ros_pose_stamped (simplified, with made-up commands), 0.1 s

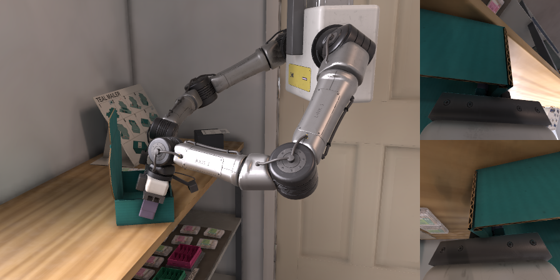R 581 34 33, 33 1 -94, -2 100 0, 9. L 578 259 35, 35 1 -94, -2 100 1, 9. Base. Camera 517 1241 483, -11 -96 -26, -99 12 -2
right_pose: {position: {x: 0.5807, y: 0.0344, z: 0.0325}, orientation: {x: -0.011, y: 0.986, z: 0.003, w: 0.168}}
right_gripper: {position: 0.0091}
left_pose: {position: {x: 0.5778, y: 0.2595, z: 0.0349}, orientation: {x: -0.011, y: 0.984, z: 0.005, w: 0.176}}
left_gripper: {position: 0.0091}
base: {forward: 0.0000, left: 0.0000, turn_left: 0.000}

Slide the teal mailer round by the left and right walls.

right_pose: {position: {x: 0.5906, y: 0.0115, z: 0.0325}, orientation: {x: -0.051, y: 0.984, z: 0.006, w: 0.172}}
right_gripper: {position: 0.0000}
left_pose: {position: {x: 0.5691, y: 0.2333, z: 0.0329}, orientation: {x: -0.050, y: 0.983, z: 0.012, w: 0.176}}
left_gripper: {position: 0.0001}
base: {forward: -0.0001, left: 0.0000, turn_left: 0.000}
